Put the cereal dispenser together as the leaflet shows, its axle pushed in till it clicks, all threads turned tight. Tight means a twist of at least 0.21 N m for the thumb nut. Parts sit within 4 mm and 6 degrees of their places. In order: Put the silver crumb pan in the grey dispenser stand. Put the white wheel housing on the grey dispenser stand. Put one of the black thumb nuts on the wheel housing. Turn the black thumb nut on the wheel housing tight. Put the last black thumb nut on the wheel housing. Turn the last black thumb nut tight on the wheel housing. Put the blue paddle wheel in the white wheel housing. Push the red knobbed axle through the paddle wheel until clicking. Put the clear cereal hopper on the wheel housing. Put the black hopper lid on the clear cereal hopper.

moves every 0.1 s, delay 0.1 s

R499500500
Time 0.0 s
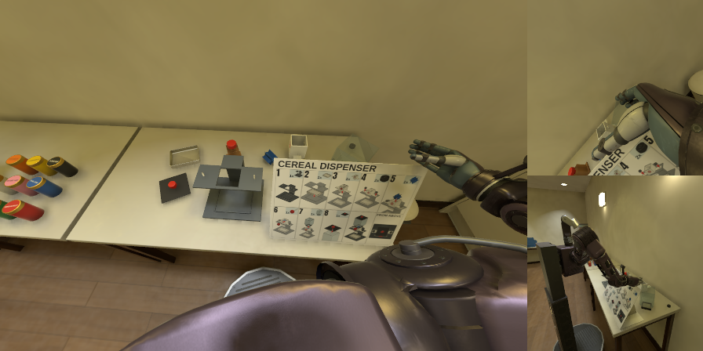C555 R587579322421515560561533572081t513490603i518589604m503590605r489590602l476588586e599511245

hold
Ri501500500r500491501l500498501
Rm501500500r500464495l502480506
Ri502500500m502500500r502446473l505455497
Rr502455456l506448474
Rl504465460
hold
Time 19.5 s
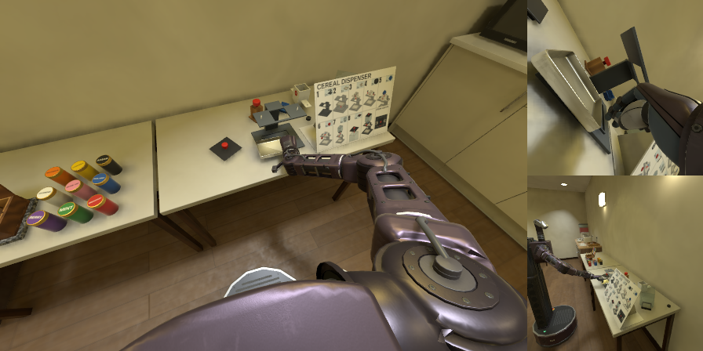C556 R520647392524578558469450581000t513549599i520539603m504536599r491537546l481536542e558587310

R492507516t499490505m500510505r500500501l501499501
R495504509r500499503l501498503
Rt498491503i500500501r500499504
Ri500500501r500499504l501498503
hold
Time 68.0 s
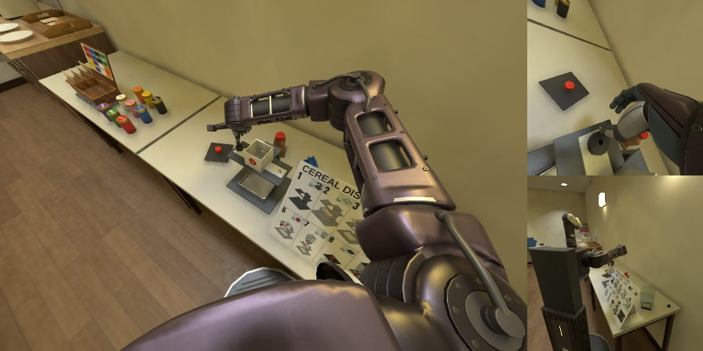C556 R475615368500600501492499600027t516525603i520564605m506564605r492534556l482532550e539549324

R503501483t491491501
R497501483t494488501
R492501486t499487502
R488501490t502490501
R487500495t505493501
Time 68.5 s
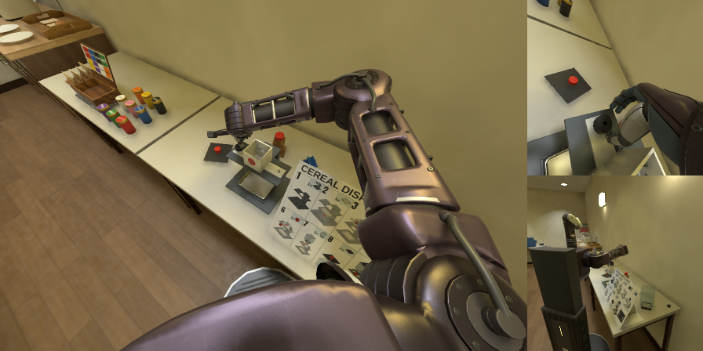C555 R474615362500600500491500600039t505513604i520564605m506564605r492534556l482532550e539549324

R487499500t507497501
R489499506t507500501
R493499510t506503501
R498500513t504505500
R502500513t502508500
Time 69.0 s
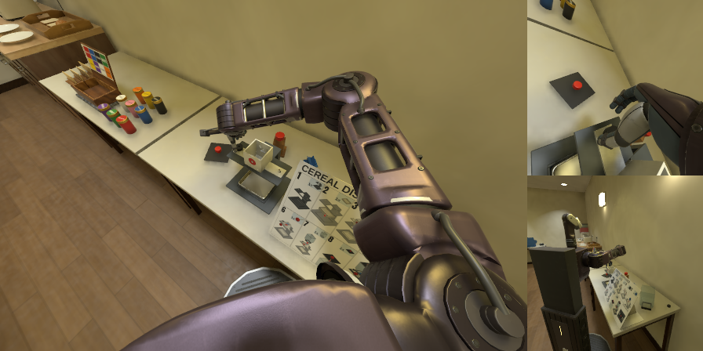C555 R470615365500600500491500600047t515505605i520564605m506564605r492534556l482532550e535550325

R507500511t499511500
R511500508t496512500
R514500503t494511499e511495499
R515500498t490509499
R514500492t488503499
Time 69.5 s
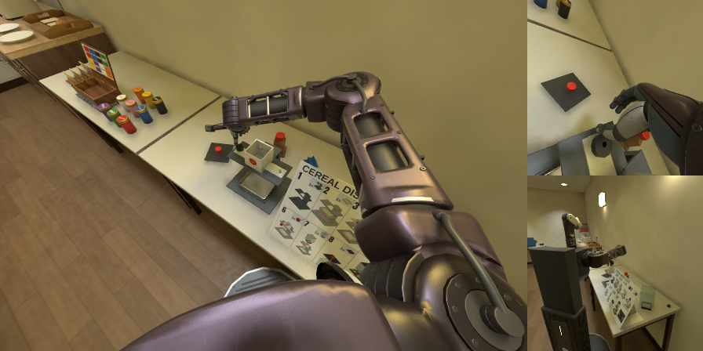C556 R474615368500600500492500600029t520523604i520564605m506564605r492534556l482532550e538550324

R510501487t489496500
R503501484t491491501
R498501483t494488501
R492501485t498487502
R489500488t502487502
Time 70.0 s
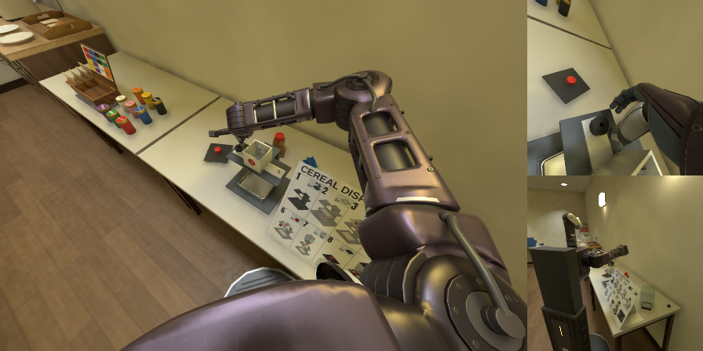C555 R475616363500600500492500600033t504519603i520564605m506564605r492534556l482532550e540549324

R491499489t505490501
R496499489t507494501
Rt505501500
R501500496t504504500
Rt502505500
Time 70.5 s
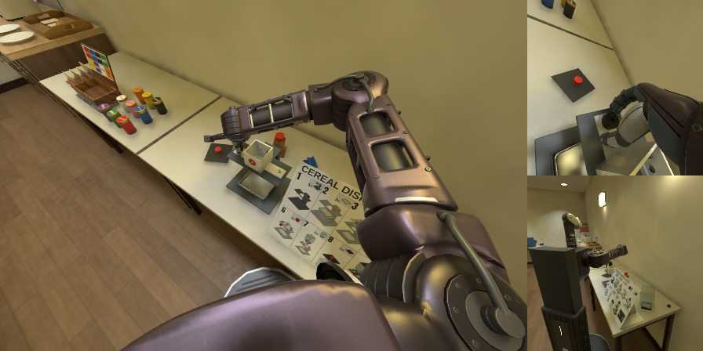C555 R473616359500600500491500600041t512511604i520564605m506564605r492534556l482532550e539550324

hold
R499499499
R499499502
R499499506
R496500507500499501500
R491500506
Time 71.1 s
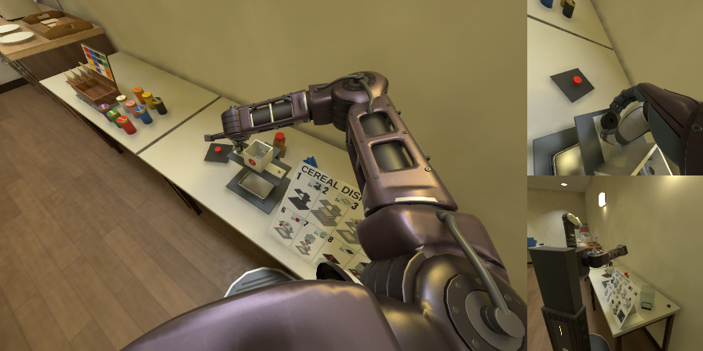C555 R473616361500600500491500600038t512514605i520564605m506564605r492534556l482532550e539550324

R489500506500500500500
R490500509t502505500
R494500512t503508500
R499500514t502510499
R505500513t500512499
